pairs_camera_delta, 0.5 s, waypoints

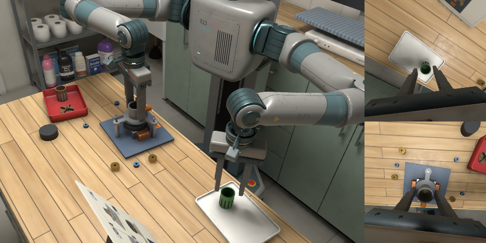R -150 -38 1136, -5 79 61, -55 -53 64, 64. L 124 173 927, -5 78 62, -98 -16 13, 52. Camera 777, 5 -79 -62

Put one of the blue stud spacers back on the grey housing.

R: position x=+3 y=-33 z=-28 rotation rx=-0.1 ry=+0.0 rz=+0.0 | L: position x=+0 y=+0 z=+0 rotation rx=-0.1 ry=+0.0 rz=-0.1
